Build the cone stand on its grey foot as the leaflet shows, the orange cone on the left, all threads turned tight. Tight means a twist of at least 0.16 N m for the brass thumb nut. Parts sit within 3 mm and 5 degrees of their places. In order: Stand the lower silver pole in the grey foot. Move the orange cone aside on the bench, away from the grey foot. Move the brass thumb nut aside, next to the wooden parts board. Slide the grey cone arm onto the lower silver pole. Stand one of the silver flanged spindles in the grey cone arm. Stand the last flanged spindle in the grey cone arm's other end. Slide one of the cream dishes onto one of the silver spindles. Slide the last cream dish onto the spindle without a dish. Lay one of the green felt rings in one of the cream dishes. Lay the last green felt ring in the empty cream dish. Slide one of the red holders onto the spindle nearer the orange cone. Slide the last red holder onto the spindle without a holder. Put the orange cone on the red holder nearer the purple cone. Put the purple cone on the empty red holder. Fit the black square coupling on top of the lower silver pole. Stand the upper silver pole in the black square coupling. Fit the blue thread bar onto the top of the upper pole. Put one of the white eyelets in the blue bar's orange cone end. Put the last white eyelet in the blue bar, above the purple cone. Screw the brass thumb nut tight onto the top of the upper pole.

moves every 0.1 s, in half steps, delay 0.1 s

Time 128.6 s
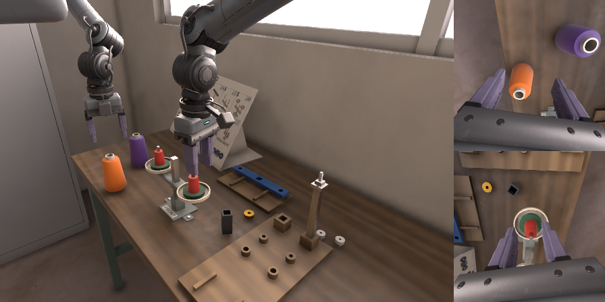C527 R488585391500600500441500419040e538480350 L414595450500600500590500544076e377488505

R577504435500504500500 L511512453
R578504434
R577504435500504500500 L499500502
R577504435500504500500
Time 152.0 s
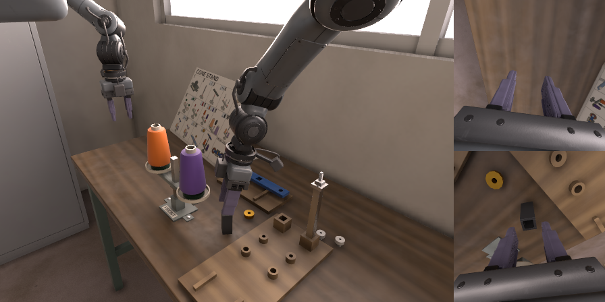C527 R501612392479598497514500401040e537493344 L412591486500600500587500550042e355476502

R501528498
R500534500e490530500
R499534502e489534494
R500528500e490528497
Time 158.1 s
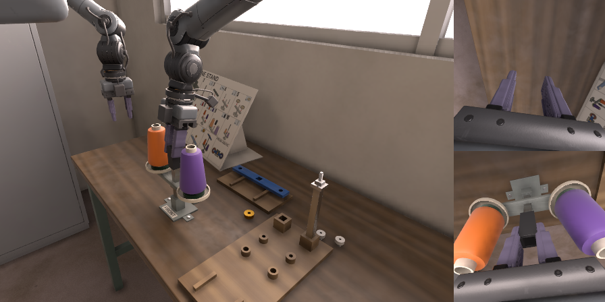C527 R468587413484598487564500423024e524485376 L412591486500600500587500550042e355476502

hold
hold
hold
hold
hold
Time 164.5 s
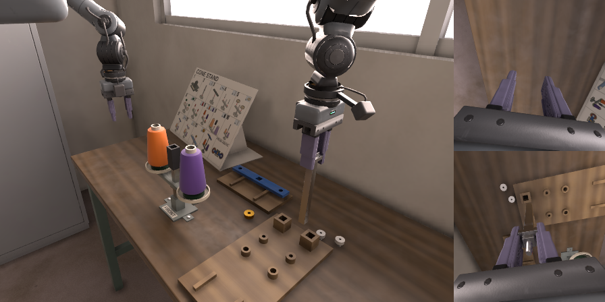C527 R543572380500600500425500434025e542471314 L412591486500600500587500549042e355476502

R422442536499502502500e503466540
R422442536e503450550
R421442535e497440560
R419444534e493442562
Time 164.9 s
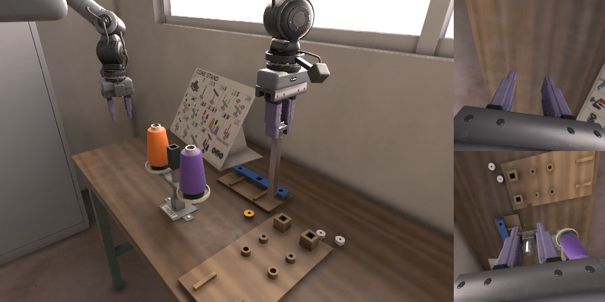C527 R525559388500600500424500435025e543463322 L412591486500600500587500550042e355475502

R422442536e487438563
R422442536500502500500e480430566
R421442535e474428568
R421444535e472444564
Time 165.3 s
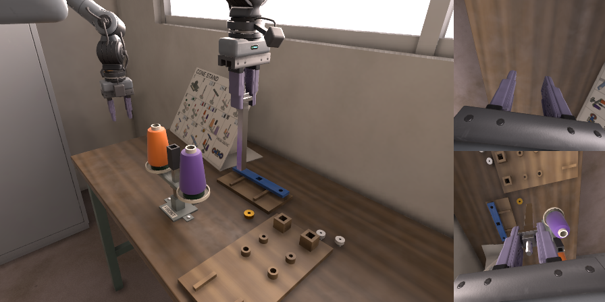C527 R508547396500600500424500435025e540449337 L412591486500600500587500549042e355476502

R418450538e473466565
R415460539e470476570
R410476540e464482578 L500500500
R407490540500502500500e458492586
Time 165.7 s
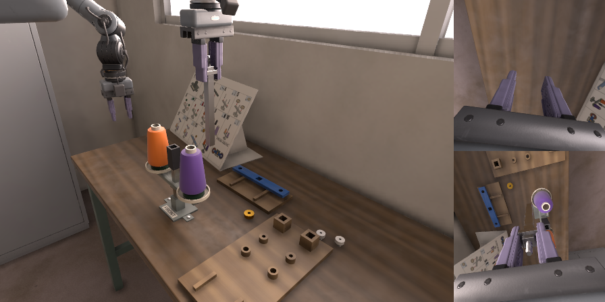C527 R489536404500600500424500436025e534440352 L412591486500600500587500550042e355475502

R409504541e456504587
R418518538e456514582
R449526524502500501500e471518551
R482528507e493518520
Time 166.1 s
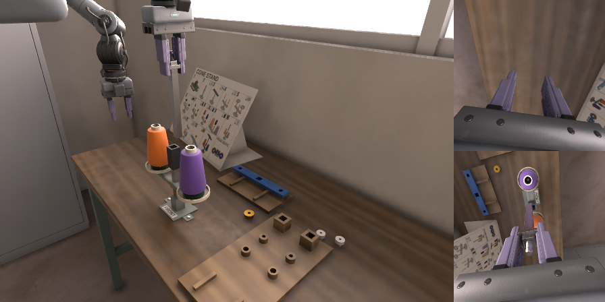C527 R470537413501600499423500436025e523440372 L412591486500600500587500550042e355475502

R501516498
R503504500
hold
hold
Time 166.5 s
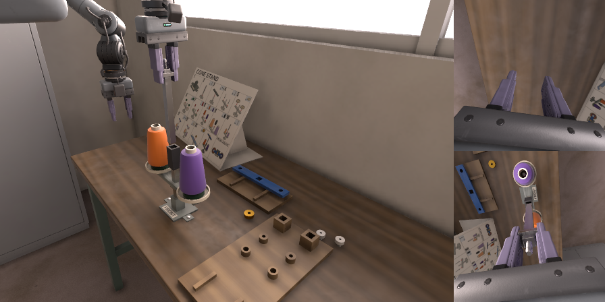C527 R467540413500600500423500436025e522442374 L412591486500600500587500550042e355475502

R504504498
R504510498500502500500
R501510498
R501508498
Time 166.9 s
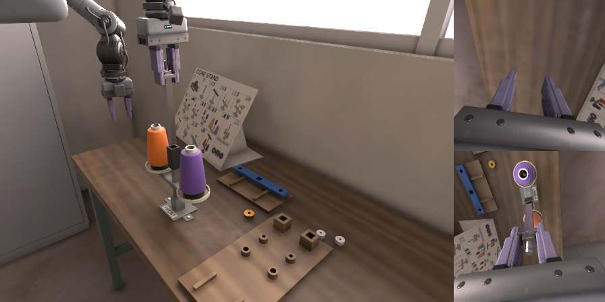C527 R468542413500600500423500437025e523443374 L412591486500600500587500550042e355475502

R500508500
R500510500
R500510500
R500508500
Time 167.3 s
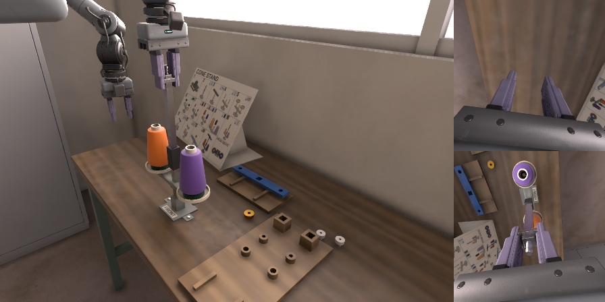C527 R468544413500600500422500437025e523445375 L412591486500600500587500550042e355475502

R500506500
R500502500
hold
hold
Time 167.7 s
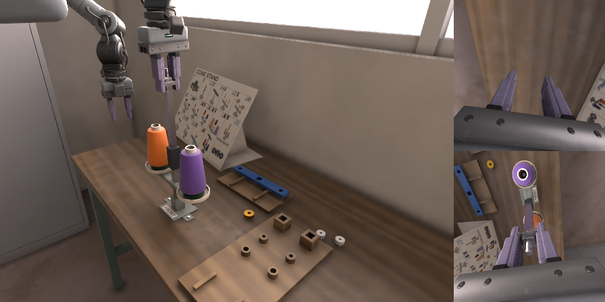C527 R468545413500600500422500437025e523446375 L412591486500600500587500550042e355475502

R500514500
R500530500
R500526500
R500514500
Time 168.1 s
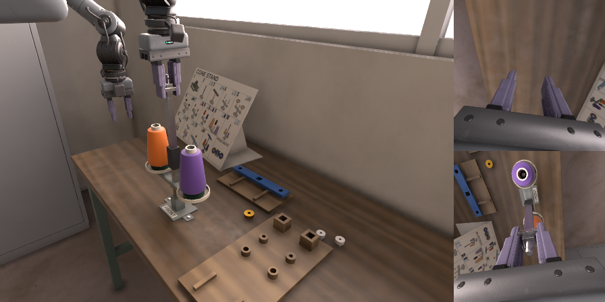C527 R468549413500600500422500437025e523448376 L412591486500600500587500550042e355475502

R500506500
hold
hold
R500502500500500500511
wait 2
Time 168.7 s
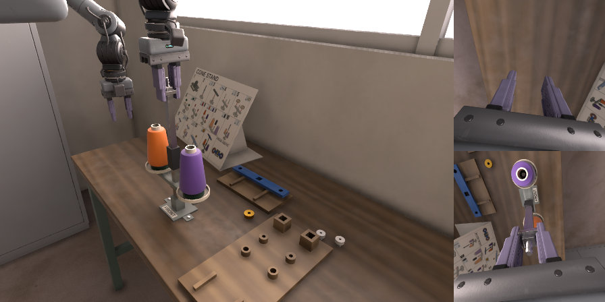C527 R468550413500600500422500437025e523450376 L412591486500600500587500550042e355475502

hold
hold
hold
hold
hold
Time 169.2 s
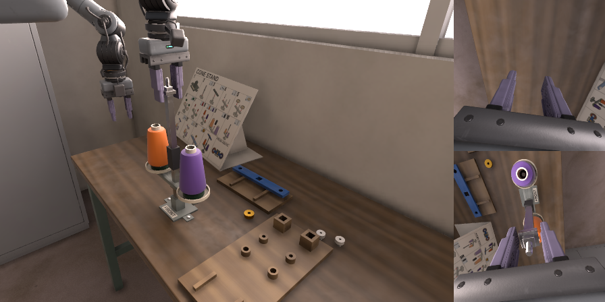C527 R468551413500600500422500437036e523450377 L412591486500600500587500550042e355475502

R500470500
R500442500
R501434498e496450482
R506438502500500500506
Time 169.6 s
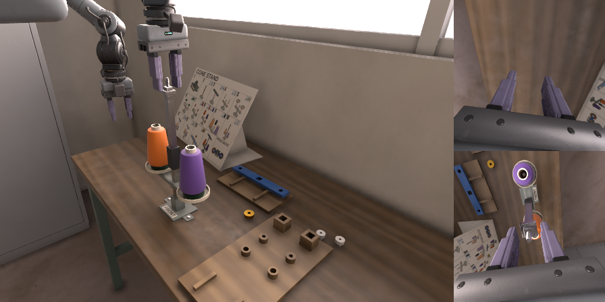C527 R468543413500600500422500437036e523446375 L412591486500600500587500550042e355475502

R537454518
R566480532499498502500
R572528534
R563570530500498500500
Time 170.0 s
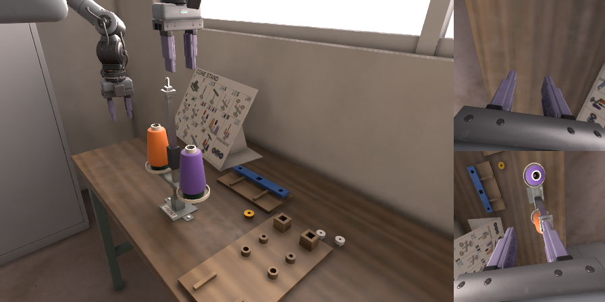C527 R478535418499600500423500436042e525439369 L412591486500600500587500550042e355475502

R555588527
R555588527501498498500e506548512
R555586527e503546512
R555584527e499546514
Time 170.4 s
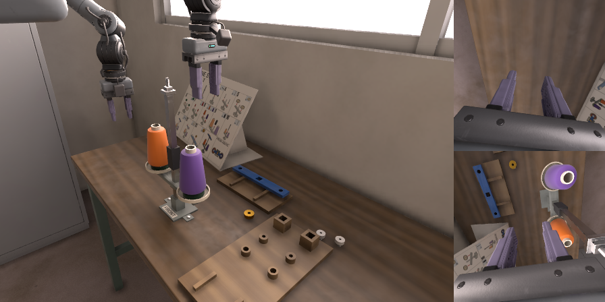C527 R490554424500600500424500435042e528450370 L412591486500600500587500550042e355475502

R555584527500498500500e500552513
R555584527e495556516
R555584527e492554517
R553584525
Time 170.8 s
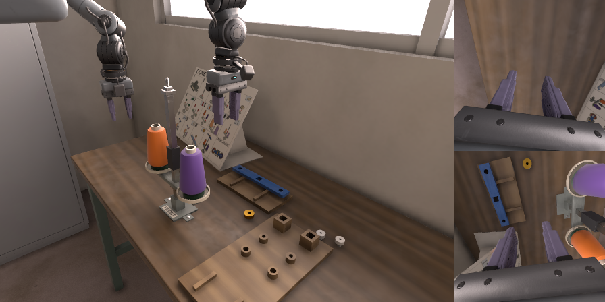C527 R503573430499600499425499434042e527461373 L412591486500600500587500550042e355475502

R555582527501498498500
R554584528
R554582528
R554582528
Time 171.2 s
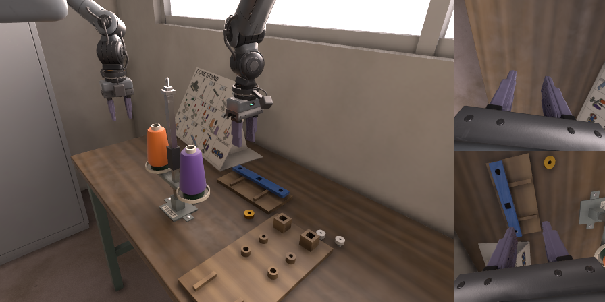C527 R515592436500600499425499434042e524474378 L412591486500600500587500550042e356475502

R554584528503498500500e461588518
R549578525e453592519
R530548513
hold
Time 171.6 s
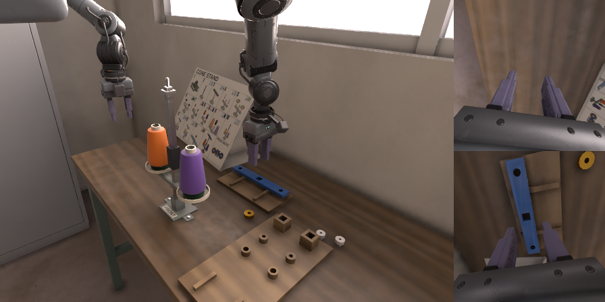C527 R527609441500600500426500433042e515492382 L412591486500600500587500549042e355475502

hold
R500500500
R497502500
R497512500e496512502 L500510500e500512500
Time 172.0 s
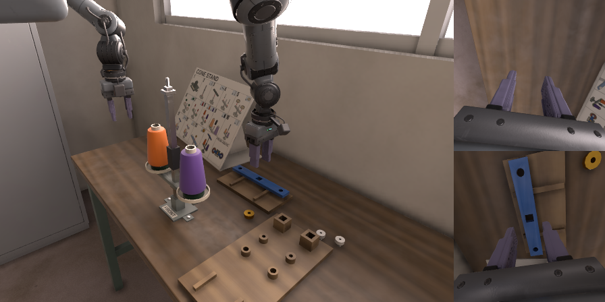C527 R527609441500600500426500433042e513494383 L412591486500600500587500550042e355475502

R500528500e495528504 L500528500e502526501
R498540499e495540504 L498540499e503534502
R500540500e495540504 L500540500e502536501
R502532501e499534502 L500532500e500534500
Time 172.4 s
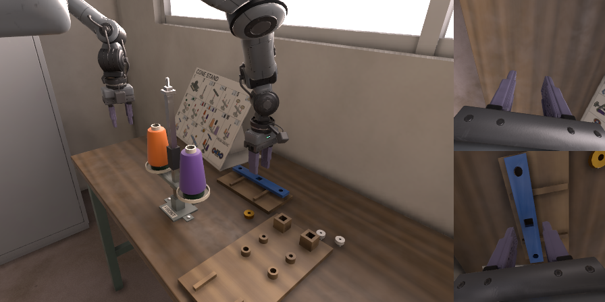C527 R527616441500600500426500433042e512500384 L412598486500600500587500550042e356480502

R502518501e508520499 L500518500e494526498
Re511506498
R500498500
hold
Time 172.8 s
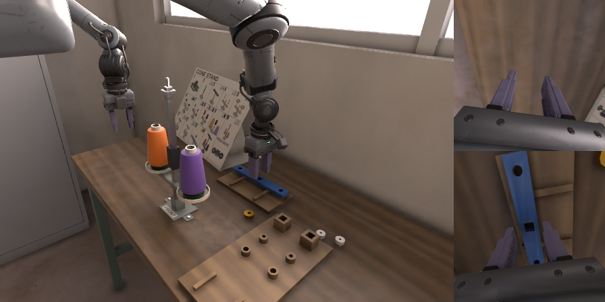C527 R527619442500600500426500433042e513505383 L412601486500600500587500549042e355486502

hold
R500510500
R500518500
R498522499e483526502 L500500500
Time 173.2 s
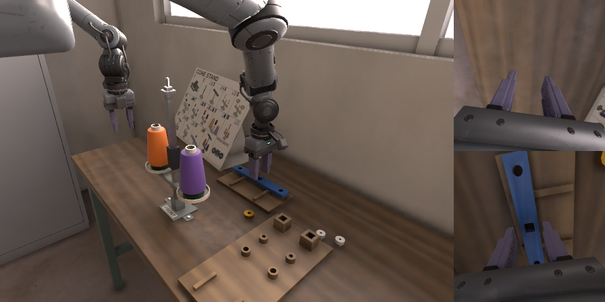C527 R527621442500600500426500433042e513505383 L412601486500600500587500549042e355486502

R500522500e479530504
R501522498e478528506
R500520500e481524506
R500512500e489514504
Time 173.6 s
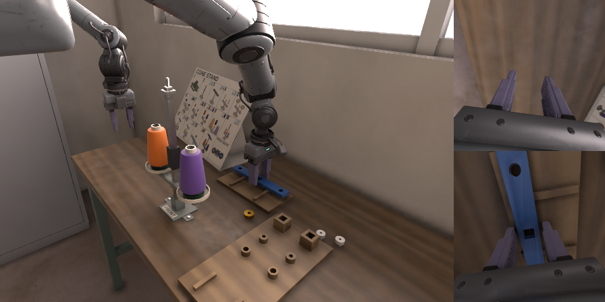C527 R527625441500600500426500433042e508511384 L412601486500600500587500550042e355486502

Re498504503
hold
R502500501500500500460
R500500500500500500460
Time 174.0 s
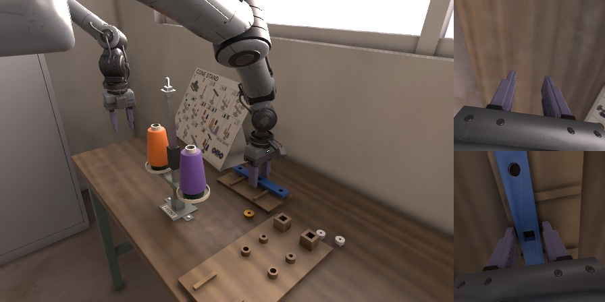C527 R527626441500600500426500433042e507512385 L412601486500600500587500550042e355486502

R500500500500500500460
R500500500
hold
R500500500500500500466
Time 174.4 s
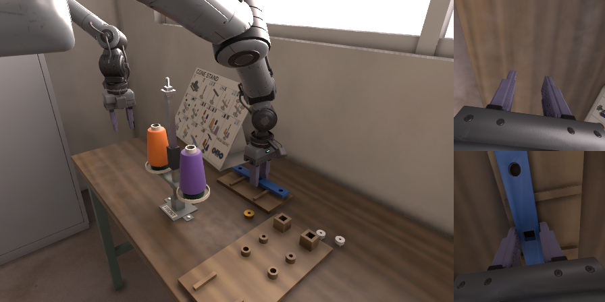C527 R527626442500600500426500433031e506512385 L412601486500600500587500550042e355486502

R500500500
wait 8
R500488500
R497474498
R483452490e557466471
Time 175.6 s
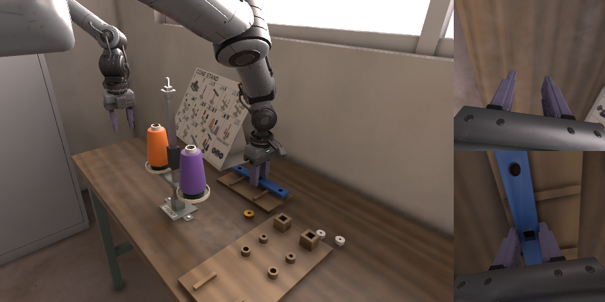C527 R527626442500600500426500433032e508512384 L412601486500600500587500550042e355486502

R463428482e571456456
R456418479500502500500e564450456
R453420479
R451422478
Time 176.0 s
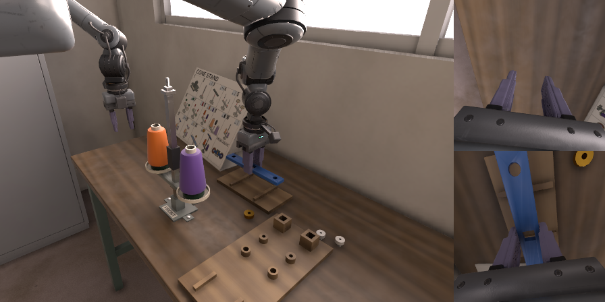C527 R520612438501600501425501434032e521502376 L412601486500600500587500550042e355486502

R454420478
R454422478e522450487
R454422478499502502500e518448489
R454422478e514452491
